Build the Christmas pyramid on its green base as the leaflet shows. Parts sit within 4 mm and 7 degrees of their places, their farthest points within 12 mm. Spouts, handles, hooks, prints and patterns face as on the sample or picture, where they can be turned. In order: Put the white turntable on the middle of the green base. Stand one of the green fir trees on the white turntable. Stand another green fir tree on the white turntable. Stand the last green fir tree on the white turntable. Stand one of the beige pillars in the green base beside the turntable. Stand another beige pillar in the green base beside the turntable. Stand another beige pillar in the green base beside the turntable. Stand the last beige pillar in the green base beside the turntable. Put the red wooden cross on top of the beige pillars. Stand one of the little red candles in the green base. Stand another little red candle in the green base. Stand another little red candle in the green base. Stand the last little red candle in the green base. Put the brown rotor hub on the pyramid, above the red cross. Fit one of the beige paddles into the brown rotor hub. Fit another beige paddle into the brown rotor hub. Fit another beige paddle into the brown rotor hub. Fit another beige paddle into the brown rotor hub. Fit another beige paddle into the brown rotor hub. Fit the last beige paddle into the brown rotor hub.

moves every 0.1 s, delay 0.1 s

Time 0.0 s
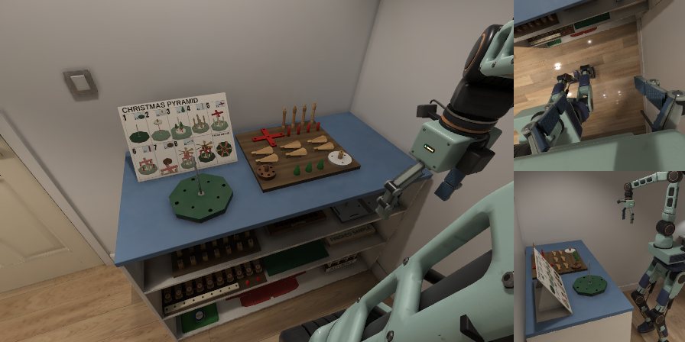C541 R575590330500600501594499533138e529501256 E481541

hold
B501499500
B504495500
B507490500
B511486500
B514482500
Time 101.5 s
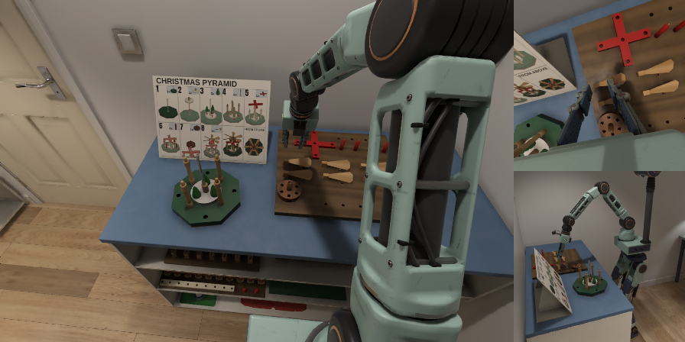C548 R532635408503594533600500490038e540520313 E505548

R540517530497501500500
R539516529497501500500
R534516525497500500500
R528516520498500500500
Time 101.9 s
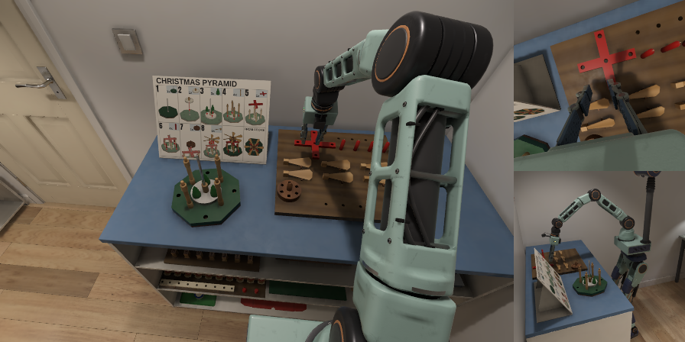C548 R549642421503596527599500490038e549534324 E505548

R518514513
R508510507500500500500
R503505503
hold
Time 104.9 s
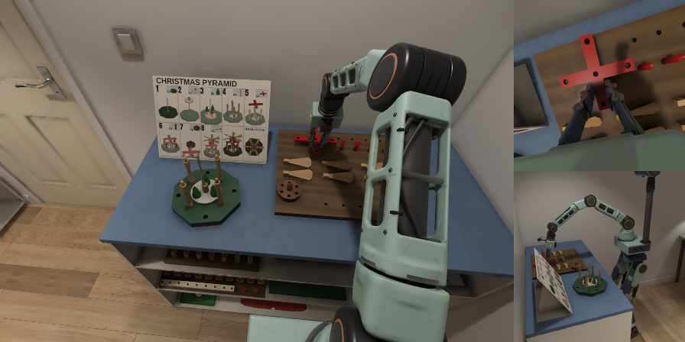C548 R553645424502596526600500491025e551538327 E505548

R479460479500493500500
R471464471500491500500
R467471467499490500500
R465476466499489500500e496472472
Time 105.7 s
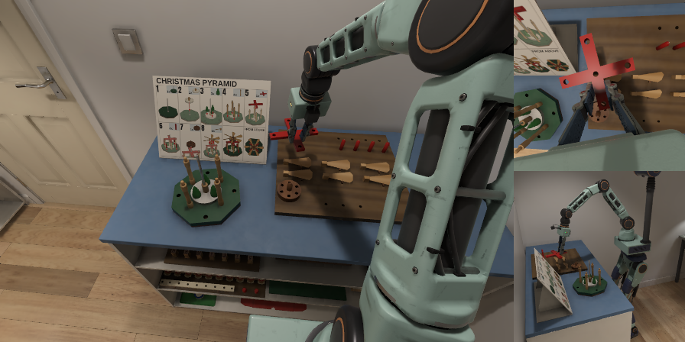C548 R525620397495596527598500522025e545513302 E505548

R458482469499487500500
R456483470499486500500
R454485472500486500500
R453486475500486501500
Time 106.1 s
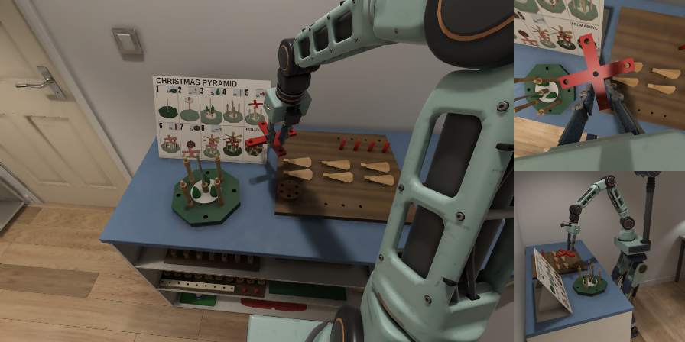C548 R506613384490596525591499541025e540507293 E505548

R452487476499485501500
R452489478499485501500
R450490480500485501500
R448491481500485500500
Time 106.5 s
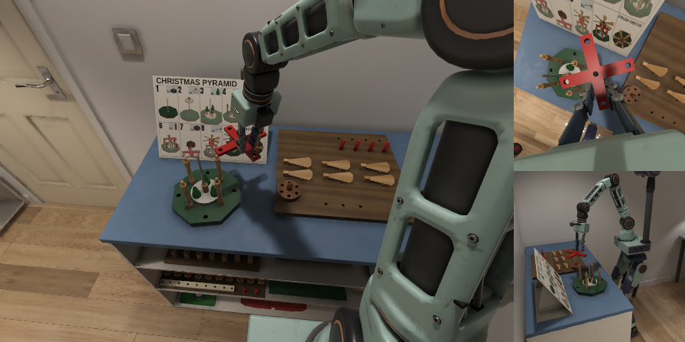C548 R484608374484596522579500561025e535505289 E505548

R449493483500485500500
R454496487500487501500
R462499489500489501500
R474503492500492501500
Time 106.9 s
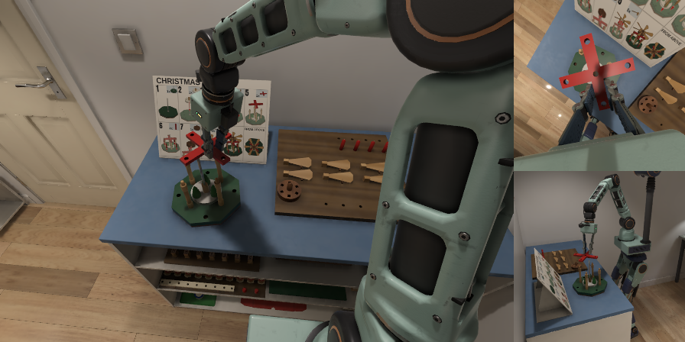C548 R464606367480596518566499575025e531506292 E505548

R486506496500496500500
R495504499
R499501500
R500500500500500501500
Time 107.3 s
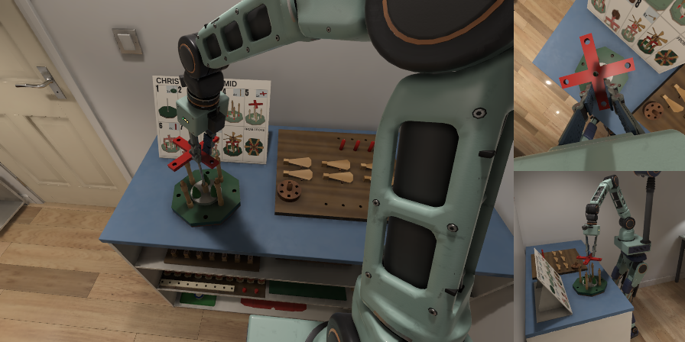C548 R461607366480596517563499578025e530507294 E505548

hold
hold
R502502500
R503505500500500499500
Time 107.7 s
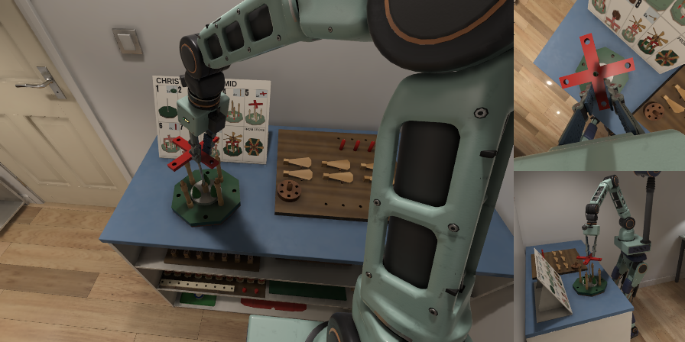C548 R461608366479596517563500578025e530507294 E505548

R503507500
R501509500
R500512500
R500516499
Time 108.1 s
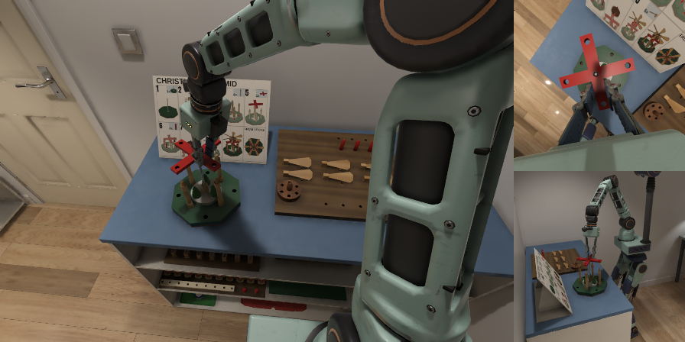C548 R461612366480596517563499578025e529508296 E505548

R500520499
R500521500
R500519500
R500513500
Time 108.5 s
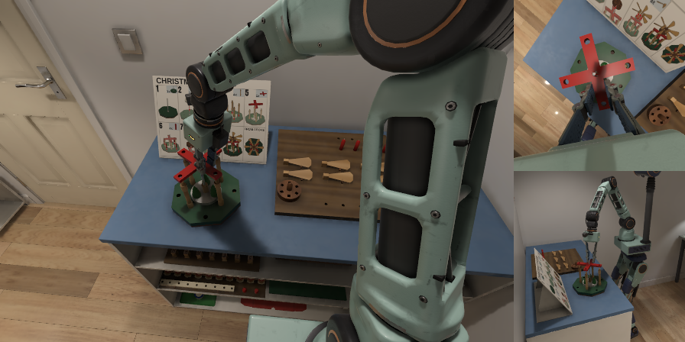C548 R461621366480596517563500578025e528510299 E505548

R501510500
R500509500
R500511499
R500514499
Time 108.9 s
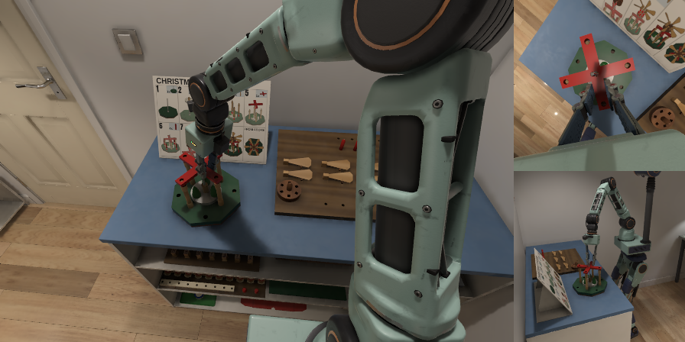C548 R461625366479596518563499578026e528511301 E505548

R500513500
R501511500
R501512500
hold
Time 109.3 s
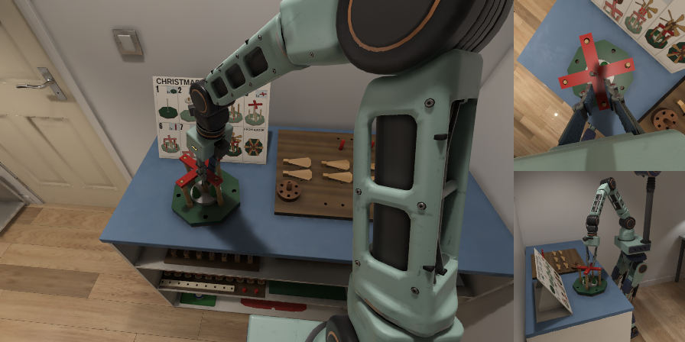C548 R461626367479596518563499578025e527512303 E505548

hold
R501509500
R501506500
R501503500
R501500499
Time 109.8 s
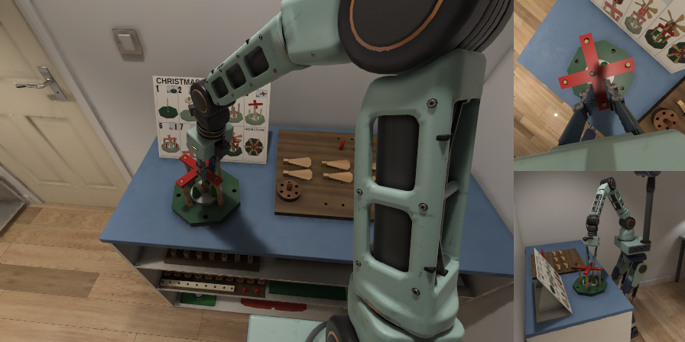C548 R461626367479596518563499578025e528511302 E505548

hold
R500499500
hold
R500500500
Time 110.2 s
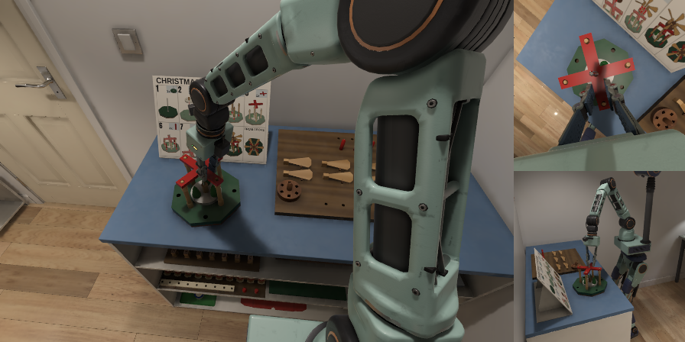C548 R461626366480596517563499578025e528511302 E505548

R500500500500500500511
Re503501503
hold
hold
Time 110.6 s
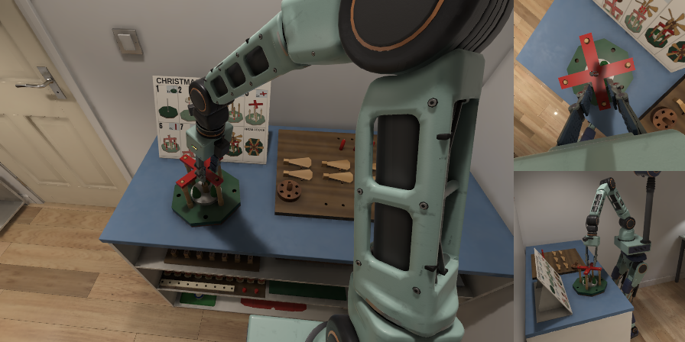C548 R461626366480597517563499578036e528512302 E505548

hold
hold
R500495500
R500491500
R498489502
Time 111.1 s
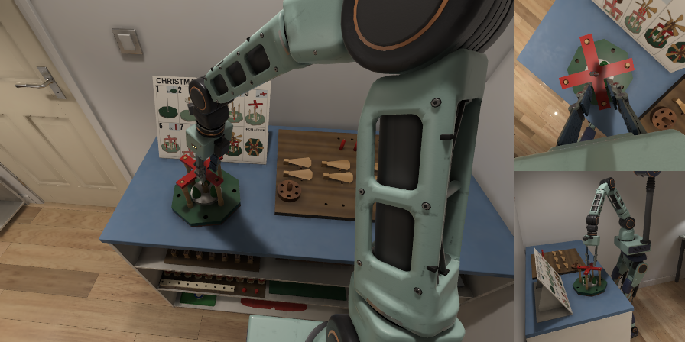C548 R461624366480596517563499578036e529511301 E505548

R495491504
R489495508
R486499511
R484501513
